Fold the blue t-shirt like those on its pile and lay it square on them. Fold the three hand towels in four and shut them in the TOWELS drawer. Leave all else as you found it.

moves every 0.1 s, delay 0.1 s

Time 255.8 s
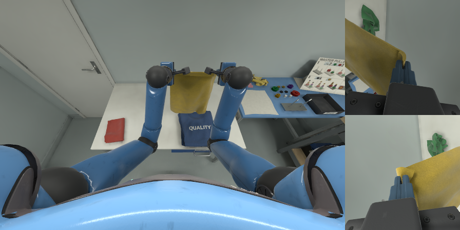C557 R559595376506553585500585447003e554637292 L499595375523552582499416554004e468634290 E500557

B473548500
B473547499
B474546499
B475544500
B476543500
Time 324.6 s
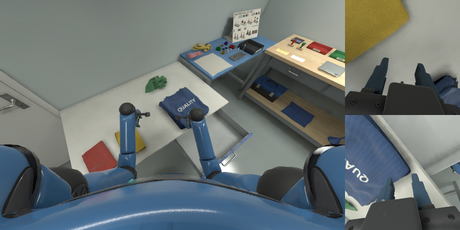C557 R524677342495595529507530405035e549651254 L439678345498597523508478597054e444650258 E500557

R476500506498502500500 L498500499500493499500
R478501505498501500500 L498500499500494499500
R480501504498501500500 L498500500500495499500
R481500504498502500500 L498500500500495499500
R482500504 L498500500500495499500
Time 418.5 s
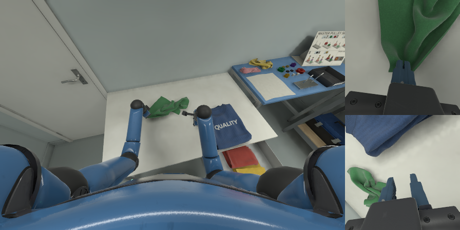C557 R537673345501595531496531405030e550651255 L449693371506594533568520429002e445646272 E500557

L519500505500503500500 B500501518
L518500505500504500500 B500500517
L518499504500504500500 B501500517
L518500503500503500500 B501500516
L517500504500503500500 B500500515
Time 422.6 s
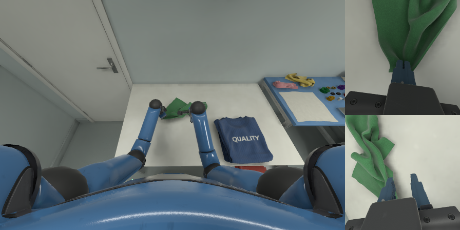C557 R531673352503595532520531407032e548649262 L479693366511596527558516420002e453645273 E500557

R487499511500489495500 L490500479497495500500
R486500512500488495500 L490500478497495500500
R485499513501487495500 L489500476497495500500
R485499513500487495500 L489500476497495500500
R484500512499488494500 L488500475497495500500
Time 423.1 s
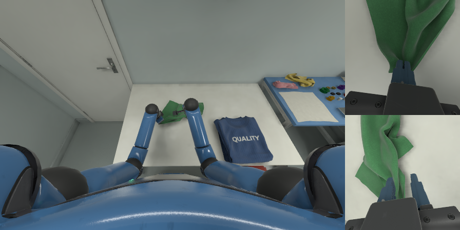C557 R524673358504594534542529414032e544648268 L473693355509597523565512425002e450649264 E500557

R484501511498488494500 L488500474496494500500
R484501511498489494500 L489501475496494500500
R483501511498489494500 L490501475496494501500
R483502510498489494500 L490501476496495501500
R484503509498490494500 L491501477496495500500
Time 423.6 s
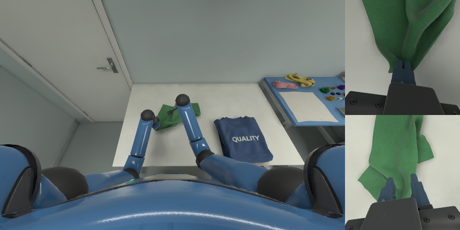C557 R515674365508594532563520425032e539644276 L467693341507598518572507431002e448651254 E500557

R485503509499490494500 L491501477497495500500
R484503508499490495500 L492501479497496500500
R486503507498492495500 L493501481497496501500
R487503506498493496500 L493501482497496501500
R488503505499493496500 L494501484498497500500
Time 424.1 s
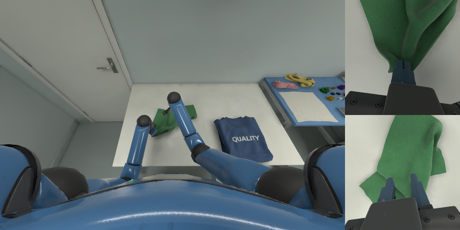C557 R506676370513594530578510438032e533640282 L463693329505599512578504437002e446652245 E500557

R490502505499494497500 L495501486498497500500
R491502504499495497500 L496500488498497500500
R491501504499495497500 L496500489498497500500
R493502503499496498500 L497501490498498500500
R494502503500496498500 L497501491498498500500
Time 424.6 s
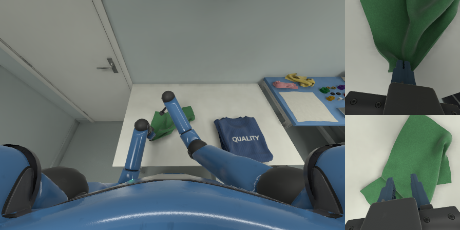C557 R501677372516594530584503447032e529637286 L460694321504600509581502442002e445652239 E500557

R494501503500496498500 L497500492
R494501502499497499500 L498500494499498500500
L499500496
hold
L500500500
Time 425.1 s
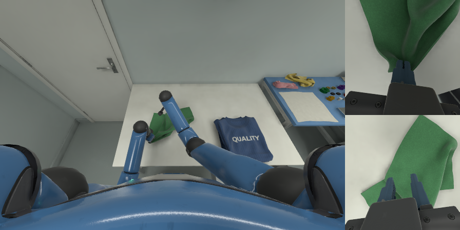C557 R498678373516594530587500451032e527635287 L459694318504600507583501444002e444652236 E500557

hold
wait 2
R497500499500499500500 L500500498
R494501498500497500500 L500500496500499500500
R491502497500496500500 L500499494500498500500
R489502496500496500500 L499499492500498500500
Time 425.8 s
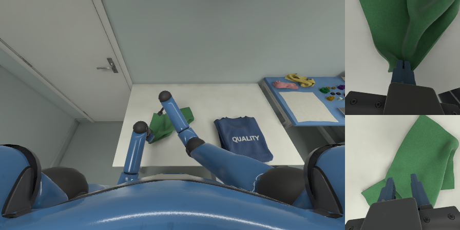C557 R496678373516594530588500453032e527635287 L459694317504600507583501445002e444652235 E500557

R486503495500495500500 L499500491500498500500
R482504494501494500500 L500500489500497500500
R480505493501492500500 L500500487499497500500
R478505492500491500500 L500499486499496500500
R476505492500491500500 L500500484499496500500
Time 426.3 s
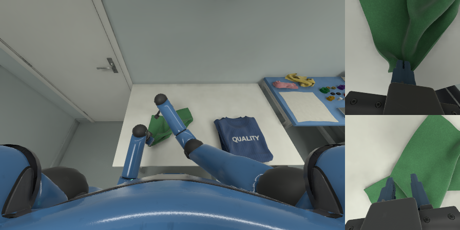C557 R488680370512594532593500463032e524636285 L459694312503600507586501448002e443651230 E500557

R475505492500491500500 L499500484499496500500
R475505492500491500500 L499500485499496500500
R476505492500491500500 L499500485500496500500
R479505493500492500500 L499500486500497500500
R482504494500493500500 L500499489499497500500
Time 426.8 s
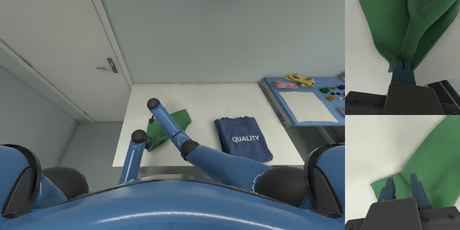C557 R475683366507594534598500480032e520635283 L458694303503600506589500455002e442650222 E500557

R486503495500494500500 L500499491
R488503496500495500500 L500500492500498500500
R490502497500496500500 L500500494
R493501497500497500500 L500500495500499499500
R496501498
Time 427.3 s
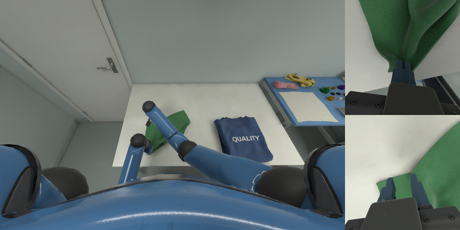C557 R467685363504594534600499490032e517634283 L458694298503600506591500458002e440649218 E500557

L500500499500499500500
hold
hold
hold
R498500498
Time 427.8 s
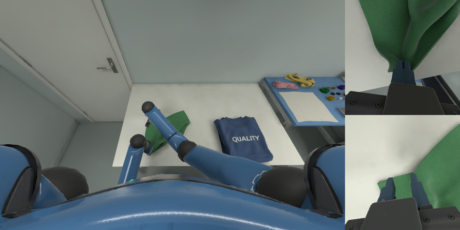C557 R466686363503594534600499492032e517634282 L458694298503600506591499459002e440649217 E500557

R495501497500499501500
R492502496500498501500
R491503495500498500500
R489505495501497500500
R488508495501497501500
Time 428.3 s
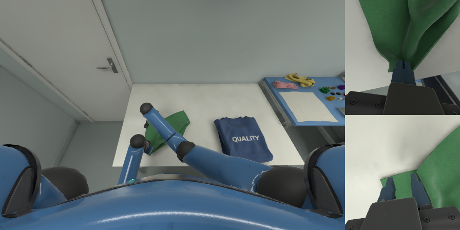C557 R462687361502594535600500494032e516634282 L458694298503600506591499459002e440649217 E500557

R487511495500497502500
R487512495500496502500
R488514497501496501500
R489515499501496501500
R491516500
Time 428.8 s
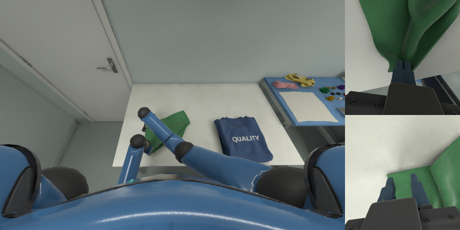C557 R455694359498593536600502501032e513633281 L458694298503600506591499459002e440649217 E500557

R494516501
R496514502
R497512503
R498511502
R499508502
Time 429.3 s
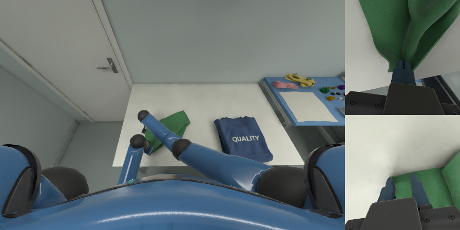C557 R453702360497593536600503503032e510630283 L458694298503600506591499459002e440649217 E500557

hold
R500501500
hold
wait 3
R500500500
R500501500
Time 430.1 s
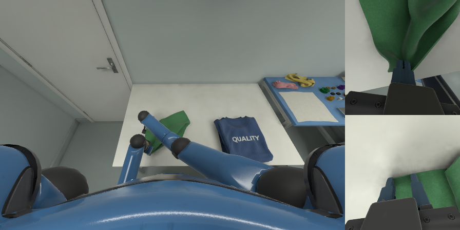C557 R452704360496593536600503503032e509628285 L458694298503600506591499459002e440649217 E500557

R500502501
R500502501
R500502501
hold
hold
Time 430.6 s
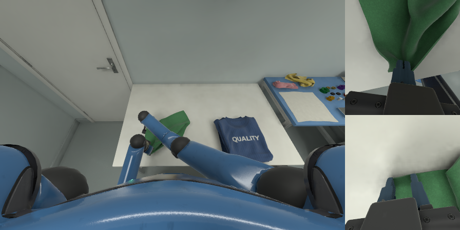C557 R452705361497593536600503503032e509628285 L458694298503600506591499459002e440649217 E500557

R500502501
R500503501
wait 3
R501503500500500500497
R501503500500500500508
hold
